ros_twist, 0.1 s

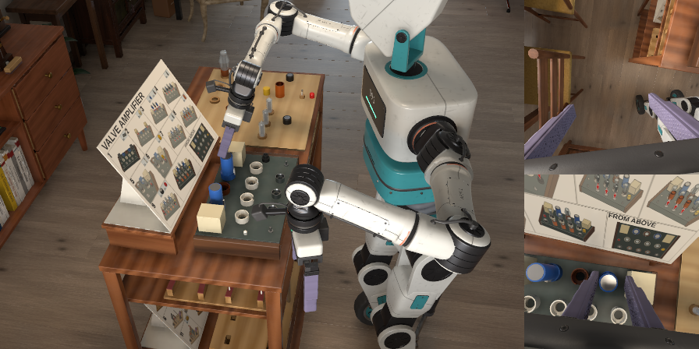R 526 -139 164, 30 -9 -95, -30 -96 0, 46. L 400 441 248, 0 0 -100, 0 -100 0, 128. Base. Camera 546 1246 1233, -7 -76 -65, -99 12 -4

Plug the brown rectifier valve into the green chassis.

right_twist: {linear: {x: -0.007, y: -0.148, z: 0.150}, angular: {x: 0.00, y: -0.01, z: -0.08}}
right_gripper: {position: 0.046}
left_twist: {linear: {x: 0.000, y: 0.000, z: 0.000}, angular: {x: 0.00, y: 0.00, z: 0.00}}
left_gripper: {position: 0.128}
cmd_vel: {linear: {x: 0.000, y: 0.000}, angular: {z: 0.00}}
